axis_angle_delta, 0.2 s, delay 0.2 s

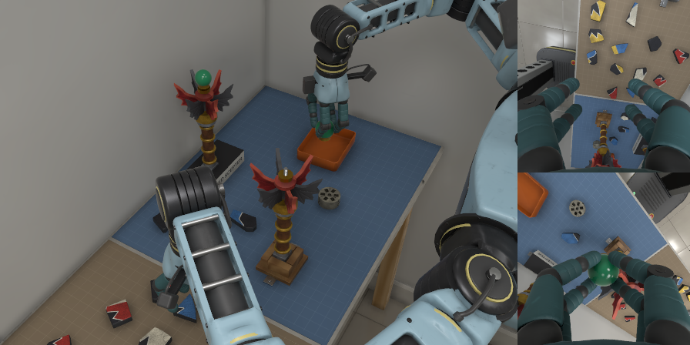R 435 -169 344, 0 0 -100, -71 71 0, 7, tips 20 -10 128, 19 13 129, -19 15 130, -19 -16 130. L 403 329 371, 0 0 -100, 99 15 0, 56, tips 18 36 131, 19 -36 131, -19 -36 131, -19 36 131. Base. Camera 75 723 1107, 37 -63 -68, -87 -50 0

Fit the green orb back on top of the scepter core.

right position: 3.1 11.1 1.8; rotation: 0.02 0.01 1.00 12.3; gripper: 0.0; thumb: -0.1 1.4 -0.7; index: 0.0 -2.7 -1.5; middle: 0.0 -2.9 -1.7; ring: 0.0 3.0 -1.7
left position: 0.0 0.1 -0.1; rotation: -0.99 0.17 0.00 0.2; gripper: 5.6; thumb: 0.0 0.1 0.0; index: 0.0 -0.1 0.0; middle: 0.0 0.1 0.0; ring: 0.0 -0.1 0.0
base: 0.0 0.0 0.0
